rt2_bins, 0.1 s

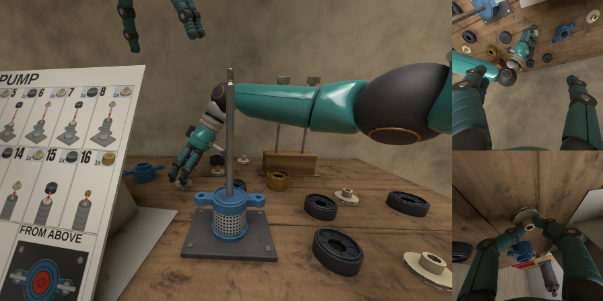R 552 140 30, -12 49 -86, -98 10 19, 18, tips 0 -11 144, 12 15 146, -12 33 147. L 497 137 333, 35 -15 -93, 38 93 -1, 126, tips 0 75 145, 12 -74 147, -12 -74 147. Base. Head 3 17. Camera 184 5 214, 96 5 -29, 5 -100 0

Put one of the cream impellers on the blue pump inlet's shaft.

0 128 124 140 128 128 125 249 128 128 128 128 128 128 128 128 128 128 128 128 128 128 128 0 128 128 128 128 128 128 128 128 128 128 128 128 128 128
